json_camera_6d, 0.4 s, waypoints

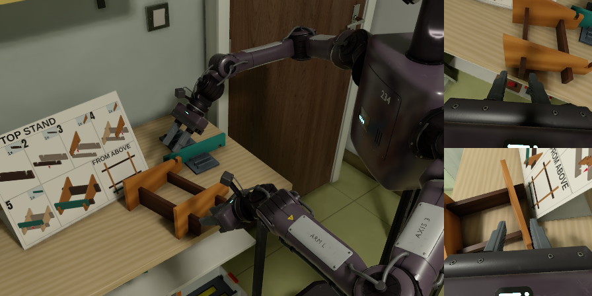R -152 -10 1302, -56 83 6, -65 -48 59, 40. L -32 174 1104, -64 26 72, 56 -49 67, 36. Base. Camera 904, 0 -81 -59
{"right": {"position": [-0.152, -0.010, 1.302], "rotation": [-0.513, -0.294, -0.806, -0.648, -0.483, 0.589], "gripper": 0.040}, "left": {"position": [-0.032, 0.174, 1.104], "rotation": [-0.529, -0.832, -0.169, 0.557, -0.490, 0.670], "gripper": 0.036}, "base": [0.000, 0.000, 0.000]}

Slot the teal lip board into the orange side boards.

{"right": {"position": [-0.083, -0.025, 1.356], "rotation": [-0.592, -0.397, -0.701, -0.476, -0.530, 0.702], "gripper": 0.045}, "left": {"position": [-0.030, 0.179, 1.100], "rotation": [-0.540, -0.827, -0.157, 0.555, -0.490, 0.672], "gripper": 0.036}, "base": [0.000, 0.000, 0.000]}
